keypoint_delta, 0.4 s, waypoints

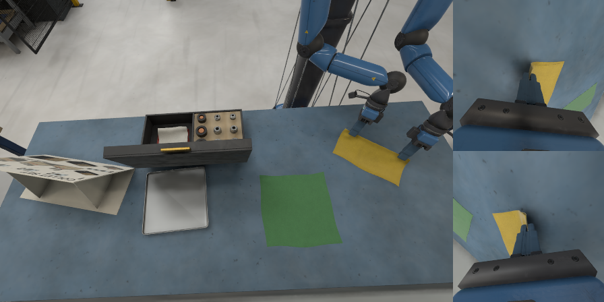R 508 754 467, -24 91 -35, 52 42 74, 2. L 669 755 354, -25 91 -34, -52 -42 -74, 2. Base. Camera 788, -3 89 46, 100 4 0

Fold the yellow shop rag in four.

R503504504502502504497499497 L503505504502500502497497495 B500500500
